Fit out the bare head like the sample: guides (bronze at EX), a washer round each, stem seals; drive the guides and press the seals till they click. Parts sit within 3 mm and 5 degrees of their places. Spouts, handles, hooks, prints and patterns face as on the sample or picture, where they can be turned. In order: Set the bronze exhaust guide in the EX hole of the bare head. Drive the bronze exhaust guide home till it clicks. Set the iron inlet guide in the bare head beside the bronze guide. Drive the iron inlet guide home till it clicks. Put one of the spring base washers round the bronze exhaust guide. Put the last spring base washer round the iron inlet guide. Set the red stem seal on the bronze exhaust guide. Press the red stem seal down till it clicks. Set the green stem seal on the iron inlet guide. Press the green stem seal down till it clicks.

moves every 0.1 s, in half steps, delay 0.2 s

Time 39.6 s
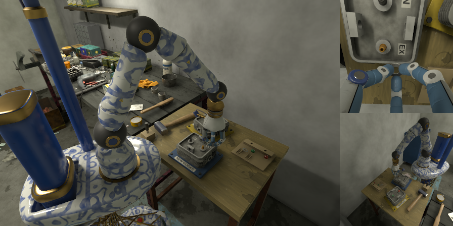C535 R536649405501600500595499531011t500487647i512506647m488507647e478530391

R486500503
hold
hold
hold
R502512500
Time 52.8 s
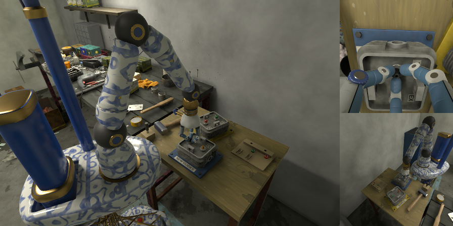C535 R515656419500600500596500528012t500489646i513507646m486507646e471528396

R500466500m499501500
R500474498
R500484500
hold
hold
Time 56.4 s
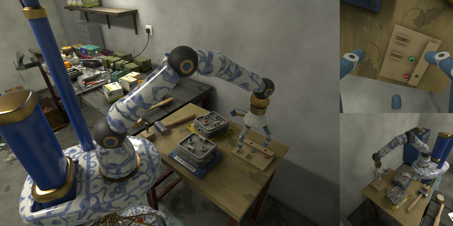C535 R582649406499600500586501552101t500438647i549528647m450529647e507553394

R571528487500492498500t500504500i495498500m504497500
R549530491502492498500t500504500i496497500m504497500
R530532495502492498500t500504500i496497500m504498500
R512530500500492498500t500504500i496497500m504498500
R504530501500492498500t500504500i496498500m504498500
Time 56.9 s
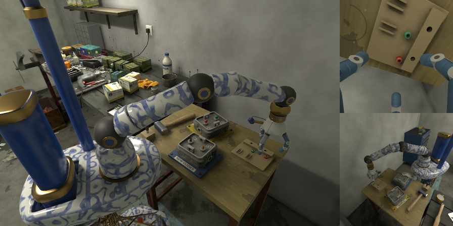C535 R599656403499600500581500558088t500444647i542525646m455525647e520574392

R500528500500490498500t500504500i496498498m504498500
R500526500500492500500t500504499i496498496m504498499
R500522500500496500500t500504499i495497494m504498497
R500520500t500505499i496497494m504498496
R500512500t500505500i496498494m505497494
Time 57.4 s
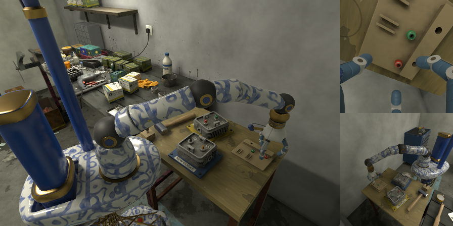C535 R600664403500600500577500564075t500450647i536521644m461523646e522580392

R500508500t500505499i496498494m505497494
Rt500505497i496498494m505497494
Rt500506494i496498495m504498494
Rt500505494i496497497m504498494
Rt500505495i496497499m504498496
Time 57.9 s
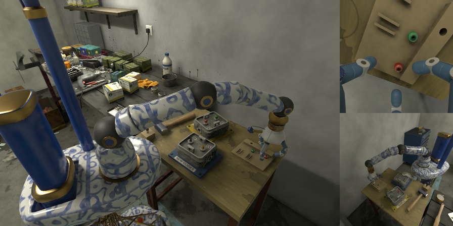C535 R600667403500600500577500564058t500458644i529517635m469518638e523582392

Rt500505495i496498500m504497498
Rt500504495i495498500m504497499
Rt500504495i495498500
Rt500504497i495497500m505497500
Rt500504498i496497500m505498500
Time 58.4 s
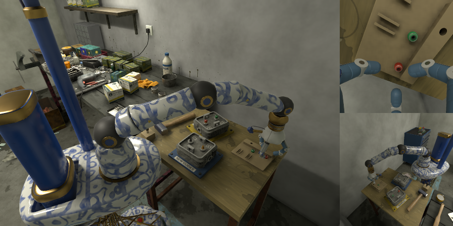C535 R600667403500600500577500564044t500466635i523514633m475514633e523581392

Rt500504499i496497500m505498500
Ri496497500m505497500
Rt500503500i495498500m505497500
Rt500506500i495498500m504497500
Rt500506500i495498500m505497500
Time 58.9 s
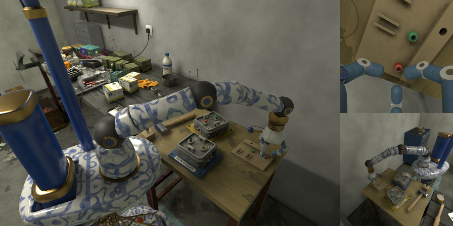C535 R600667403500600500577500564031t500471633i517510633m481511633e523581392

Rt500506500i496497500m505497500
Rt500505500i496497500m505497500
Rt500505500i495497500m505497500
Rt500505500i495497500m505497500
Rt500505500i495497500m505497500
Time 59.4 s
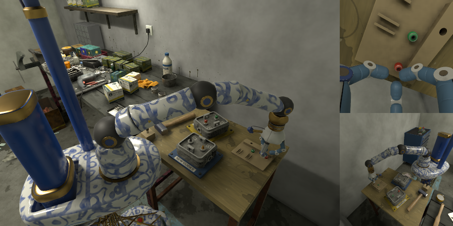C535 R600667403500600500577500564015t500479633i511506633m488507633e523581392

Rt500505500i495497500m505497500
Rt500505499m505497499
Rt500505500m504498499
R500504500t500505500
R498514498t500505500
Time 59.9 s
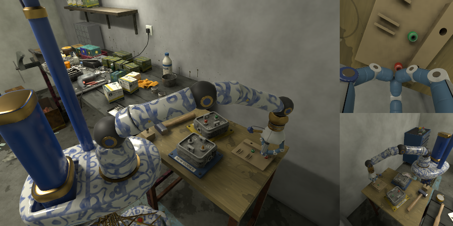C535 R600667403500600500577500564003t500486633i506503634m493503634e523581392

R498522498500498500500t500505500
R498522500t500506499
R500520500t500502498i495498496m505497496
R500516500t500502498i494497496m506497496
R500508500t500502498
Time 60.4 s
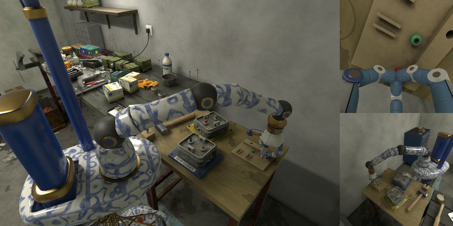C535 R600671403500600500576500565000t500492634i506503635m493504635e523583392

Rt500503498
R500506500
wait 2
R497504496
R497502494
R494502491t500502498
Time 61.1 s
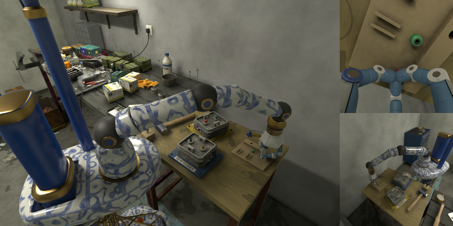C535 R600672403500600500576500565000t500492633i506502634m493503634e523584392

R494502489i495498496
R494502487i494498496m506497496
R494502489
hold
hold
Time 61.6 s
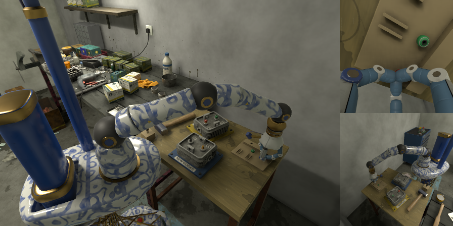C535 R599672400500600500576500565000t500491633i506502634m494503634e523582391

R500502500
hold
hold
hold
R500496500t500501499i495499497m504498497
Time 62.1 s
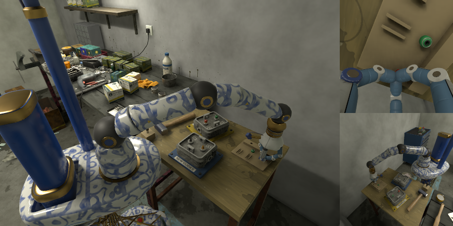C535 R598672400500600500576500565000t500491633i506502634m494503634e523581391

R500492500500498500500t500495499i502503498m498502498
R500488500500486500500t500489501i509507499m491506499
R500486500500474500500t500488501i512509499m489507499
R500486502500470500500t500492500
R500488502500472500500i506503500
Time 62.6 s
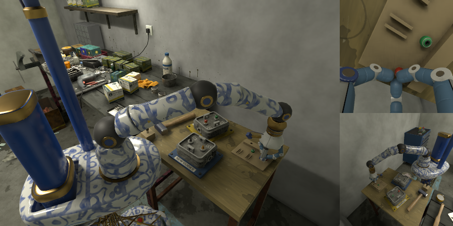C535 R598671400500600500571500570010t500484633i510506632m490506632e523580390

R502492500500480500500
R502496500500488500500i500499500
hold
hold
R500512498
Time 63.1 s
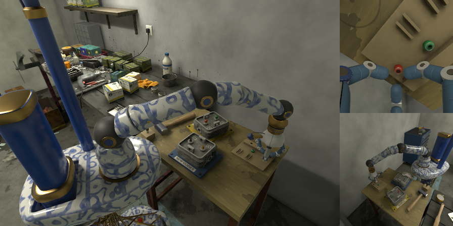C535 R599668400500600500557500582025t500479632i518510632m482510632e522579389

R498524498
R498528498
R500524500
R500520500
R500516500
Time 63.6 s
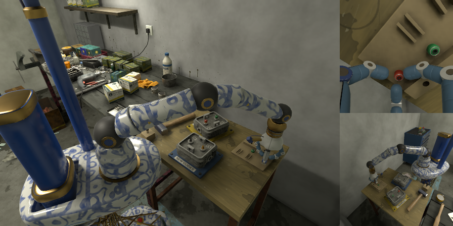C535 R598673400500600500557500582025t500479632i518510632m482510632e523581389

hold
Rt500501501
Ri500500501
hold
Rt500502501i498499501m502499501
Rt500504500i496498500m504498500
Rt500505500i496497500
Ri496497500m505497500
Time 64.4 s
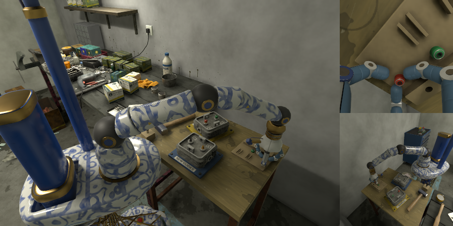C535 R598675400500600500557500582024t500480633i517510633m483510633e524583389

Rt500504500i496497500
Rt500504500i500501500m499500500
Rt500504500i500501500m499501500
Rt500504500
Rt500504500
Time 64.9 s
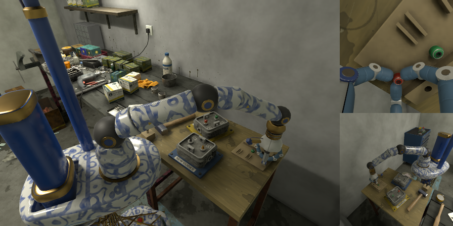C535 R599675400500600500557500582014t500487632i514507632m486508633e524583389

Rt500504500
Rt500504500
Rt500500499i498499499m502499499
Rm503498499
hold
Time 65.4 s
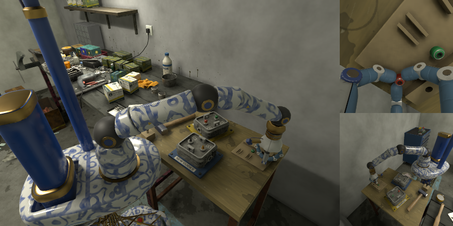C535 R598675400500600500557500582012t500491632i514509632m485509632e524583389

Rm502499499
R500494500
R496484499
R480474502
R460466503
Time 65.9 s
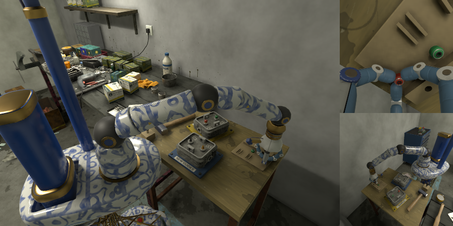C535 R599675400500600500557500582012t500490632i514508632m486508632e524583389

R432462506e457408512
R408460507e443396512
R396460509e436398506
R394462507
R394464509
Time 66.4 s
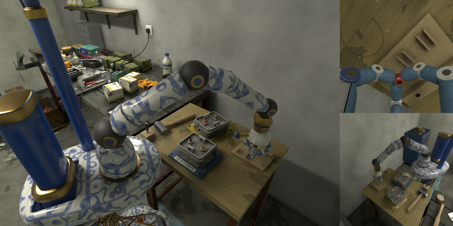C535 R582666401501600500557499582012t500490632i514508632m486508632e515563391

R394464509
R394464509t500501500
R394466509
R394470509
R394474509
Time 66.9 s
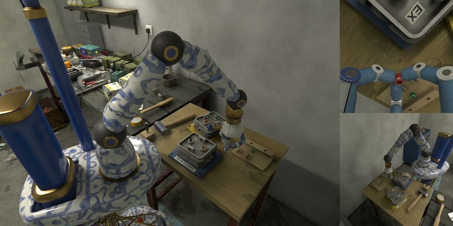C535 R554656404501600500557499582012t500490632i514508632m486508632e496541391

R406484507
R426494505
R454500504
R474500503
hold
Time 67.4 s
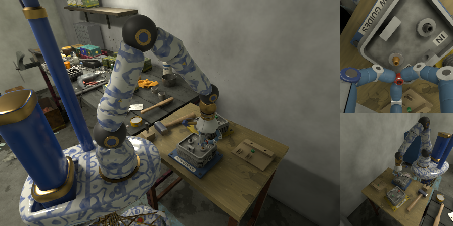C535 R530652406501600500557499582012t500490632i514508632m486508632e478530389

hold
hold
hold
R497508496
R495518493
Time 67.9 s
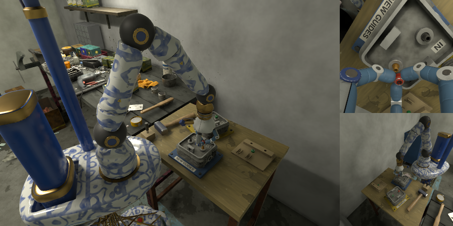C535 R528652406500600500557500582012t500490632i514508632m486508632e476529389

R497520492
R499516496
R500514500
R500512500
R500508500
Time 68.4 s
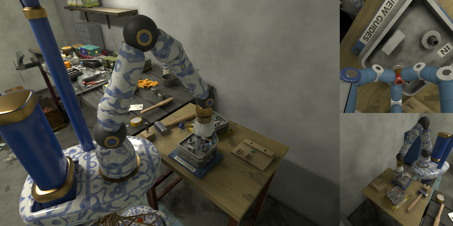C535 R528655405500600500557500582012t500490632i514508632m486508632e478530389

hold
Ri498499499
hold
hold
Ri499500500m501500500
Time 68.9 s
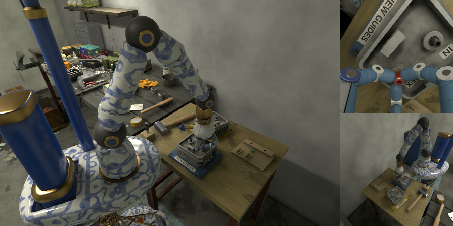C535 R528657405500600500557500582012t500490632i514508632m486508632e479531390

Rt500499500i501500500m499500500
Rt500498500i501501500m499501500
Ri502501500m498501500
Rt500498500
R500496500
R503486504t500496500i499500500m501500500
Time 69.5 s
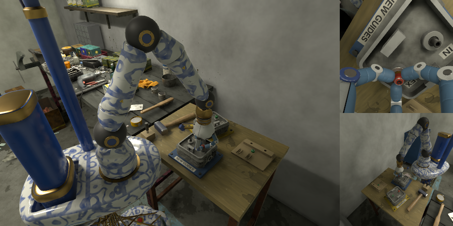C535 R528657405500600500557500582015t500488632i515508632m485509632e479531390

R503476506i498499500m502499500
R503482504
hold
hold
hold
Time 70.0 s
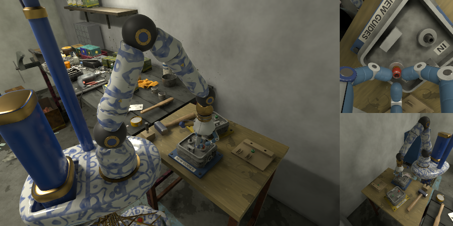C535 R528654406500600500557500582017t500484632i515508632m485508632e477530389

Rt500502500i498499500m502499500
Rt500504500i496498500m504498500
hold
Rt500504500i496498500m504498500
Rt500504500i496498500m504497500
Rt500504500i496498500m504497500
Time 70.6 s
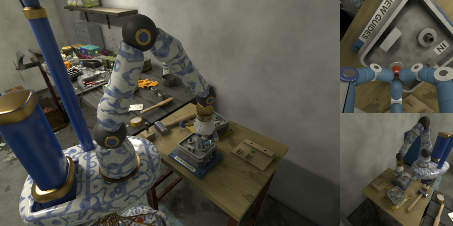C535 R528654406500600500557500582009t500488632i511506632m489506632e477530389

Rt500504500i496498500m504497500
Rt500504500i496497500m504498500
Rt500504500i496498500m504498500
Rt500502498i497498497m504498497
Rt500503498i496497497m505497497
R500500500i495497496m505497496
R500502500
R500510500
R500518500
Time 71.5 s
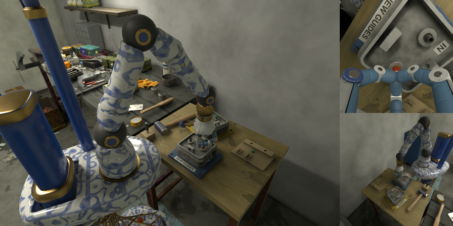C535 R528654406500600500557500582000t500493633i507504633m493503634e477530389

R500522500
R500528500t500503499
R498528500t500503499i495497498m506498498
Rt500505499i493495497m508496497
Ri492495496m509495496
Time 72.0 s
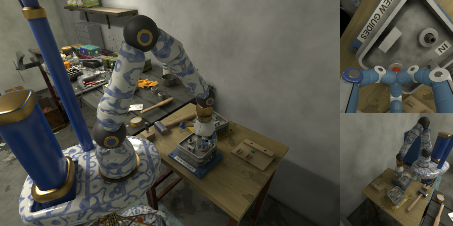C535 R528655406500600500557499582000t500493631i506504631m494503631e479530390

hold
R498520500
R498504498
R504486499
R531480504
R563480509t500506497i492495494
R583498511500502500500
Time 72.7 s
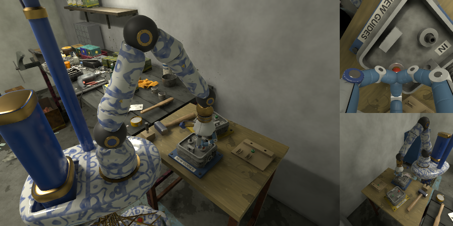C535 R529655406500600500557500582000t500494632i506504632m494503633e478530389

R560506507
R523504504
hold
R500500500500500500500t500505497i493495495m508496495
R514502501t500501499i496498498m504498498
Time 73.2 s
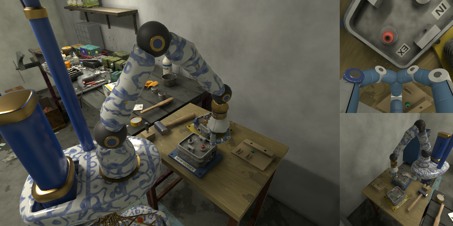C535 R543653408499600500558500581000t500494632i506504633m494503633e486535391

R535506504
R563512509500502498500m504498497
R590520512500504498500i496498497
R604526514
R606530513500502500500
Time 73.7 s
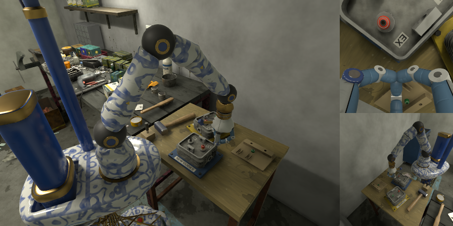C535 R550654409500600500558500581000t500493633i506504633m494504634e491538392

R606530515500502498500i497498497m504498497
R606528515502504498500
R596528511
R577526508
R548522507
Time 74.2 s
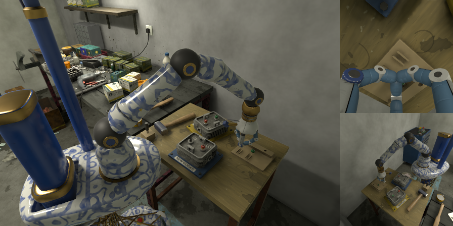C535 R578662412499600500561501580000t500493633i506504633m494504634e510558396

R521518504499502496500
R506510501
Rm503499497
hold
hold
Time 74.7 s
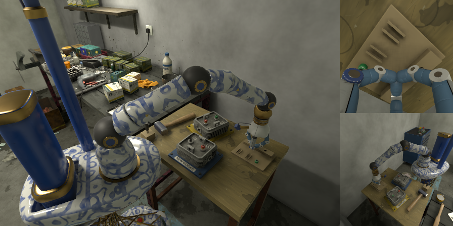C535 R589667413500600500562500579000t500493633i507504633m494504634e517570397

R499500492500512500500t500501499
R498500480500526500500t500496500i501500499m499501499
R498500468502532500500t500490500i507504499m493505499
R497502460502532502500t500488501i510506500m490507500
R498502454500530502500t500491500
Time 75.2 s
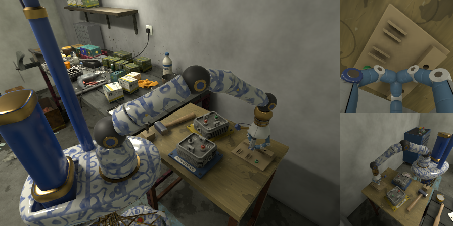C535 R589667411500600500571500571001t500491632i507504632m493504633e517569396

R497502452500530500500m495503501
R496502458500532500500
R496504466500530500500i501500500
R498504480500520500500m500499500
R500504490500512500500t500501500
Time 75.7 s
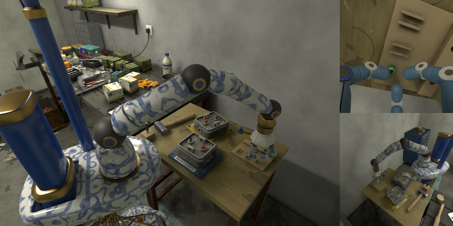C535 R588668399500600500588500547023t500480632i516510633m484510633e516567392

hold
hold
hold
R498512502
R498524502
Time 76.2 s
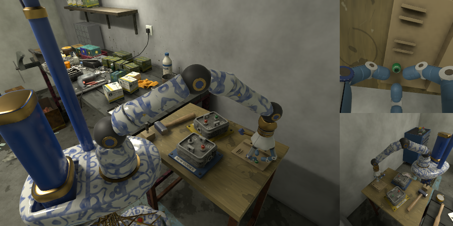C535 R588669397500600500592500540022t500481632i516510633m484510633e517567392

R500526500
R500524500
R500520500
R500516500
hold
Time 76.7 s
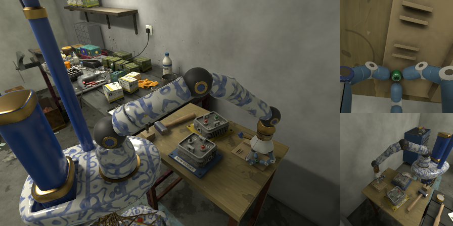C535 R588674397500600500592500540022t500481632i516510633m484510633e518569392

hold
Rt500502500i498499500m502499500
Rt500504500i496498500m504497500
hold
Rt500504500i496498500m504497500
Rt500504500i496498500m504498500
R498504500t500499500i498499500m501500500
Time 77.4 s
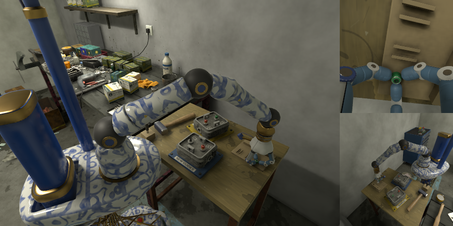C535 R588675397500600500592500540016t500484632i514508632m486508632e518570392

Rt500500499i498499498m502499498
hold
R498502500
R498494500
R496484501
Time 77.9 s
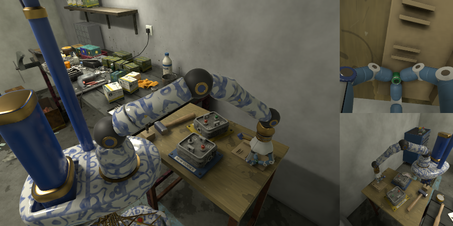C535 R588675397500600500592500540013t500485631i513508632m488507632e518570392

R484472503
R467464508
R442460517
R423458522
R411456524
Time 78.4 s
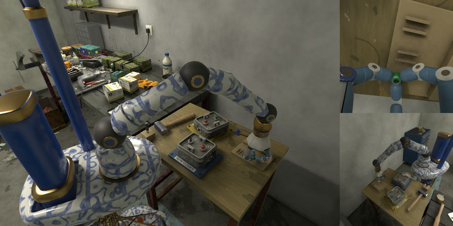C535 R584670398500600500592500540013t500485632i513507632m488507632e515565392

R407458525498500502500
R407460525
R407462527
R407466527
R405470527
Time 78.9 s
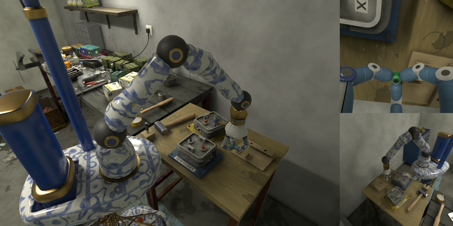C535 R559659406501600500592499540013t500485632i513507632m488507632e499545395

R403476528
R401480528
R401488528
R403494528
R415498524i499499500m501499500
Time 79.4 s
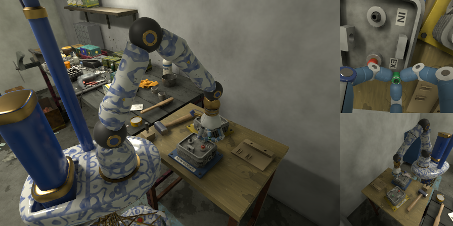C535 R537652413501600500592499540013t500485632i513507632m488507632e480533395

R432500518
R457500512
R477500506
R490500502
hold
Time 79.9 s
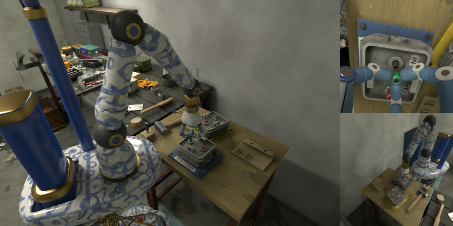C535 R516651419500600500592500540013t500485632i513507632m487507632e469527394

hold
hold
R502510502
R502520502
R502520500
R500516500
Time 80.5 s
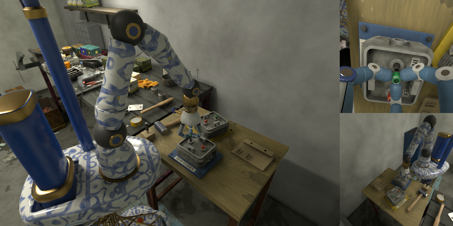C535 R516652419500600500592500540013t500485632i513507632m487507632e469528395

R500514500
R500512500
R500506500
hold
R500500500
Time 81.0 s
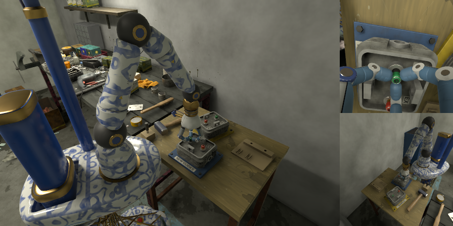C535 R516657419500600499592500540013t500485632i513507632m487507632e472529397

hold
Ri499499499
Ri500499500m501500500
Rt500499500i501500500m499500500
Rt500498500i501501500m499501500
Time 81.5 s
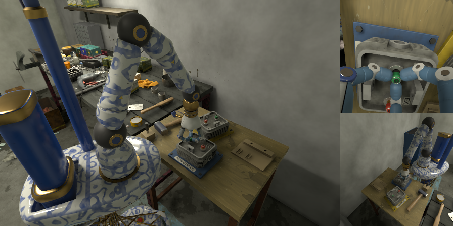C535 R516657419500600500592500540013t500485632i513507632m487507632e472529397

Rt500497500i502502500m498501500
Rm498501500
Rt500499500m498501500
Rm498501500
R500498500t500500501m499501500
R498486500
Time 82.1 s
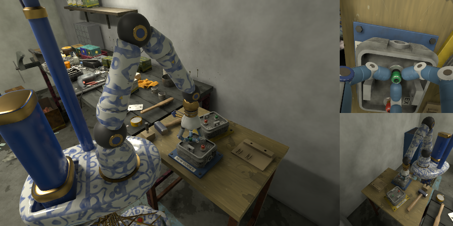C535 R516657419500600500592500540019t500482632i515509632m485508633e472529397

R498476498i501500500
R498480498
hold
hold
hold
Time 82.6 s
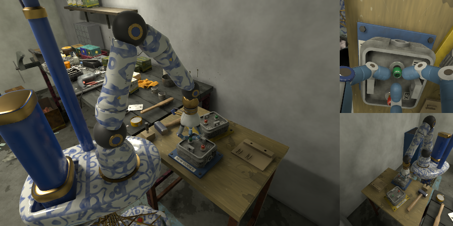C535 R515654419500600500592500540020t500482633i516509633m484509633e470528395

Rt500503500i497499500m503499500
Rt500505500i495498500m504498500
Rt500505500m504498500
Rt500504500i496497500m504497500
Rt500504500i496497500m504497500
Rt500504500i496497500m504497500
